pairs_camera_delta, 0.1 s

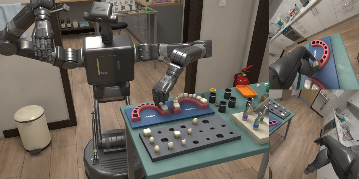R -361 -154 1019, 4 88 47, 15 46 -87, 96, tips 15 -12 123, 21 106 124, 4 106 125, -13 107 122, -28 104 102. L 116 63 1069, 4 88 47, 77 -33 55, 8, tips 15 -30 124, 16 -60 126, 6 -45 63, -10 -43 56, -22 -41 51. Base. Camera 617, -4 -88 -47

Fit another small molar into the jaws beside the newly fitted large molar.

R: position x=+0 y=+0 z=+1 thumb thumb_x=+0 thumb_y=+0 thumb_z=+0 ring ring_x=+0 ring_y=+0 ring_z=+0 | L: position x=+0 y=+3 z=+2 grip=-8 thumb thumb_x=+1 thumb_y=-12 thumb_z=-3 index index_x=+2 index_y=+11 index_z=-3 middle middle_x=+0 middle_y=+1 middle_z=+0 ring ring_x=+0 ring_y=+0 ring_z=+0 little little_x=+1 little_y=+1 little_z=+1 | base forward=+0 left=+0 turn_left=+0.0
